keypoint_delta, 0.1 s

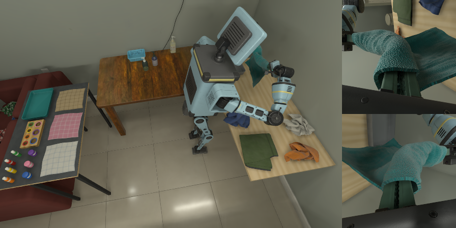R 690 954 1042, -11 51 85, -38 -81 44, 3. L 661 958 1236, 12 51 -85, 23 82 52, 6. Base. Camera 2207, -3 83 55, 100 4 0

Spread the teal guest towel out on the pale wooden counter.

R497504504500497503500506498 L497504503504503504496498499
